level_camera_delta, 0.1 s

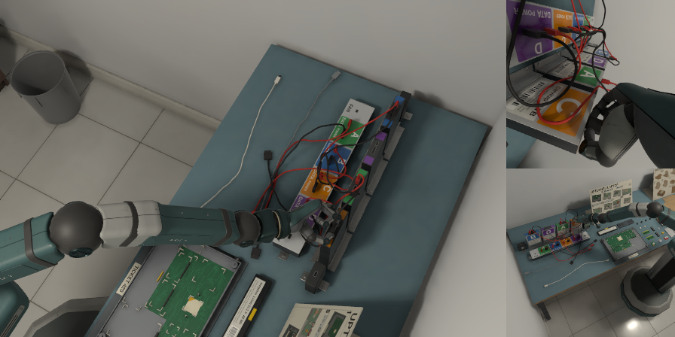R 102 1279 466, 79 49 -38, 47 -8 88, 7, tips 14 32 106, 18 63 108, 6 45 63. Base. Camera 1431, -7 89 45, 100 7 0

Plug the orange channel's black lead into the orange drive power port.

R499512501499500501493t507525484i506474482m500500500 B500500500
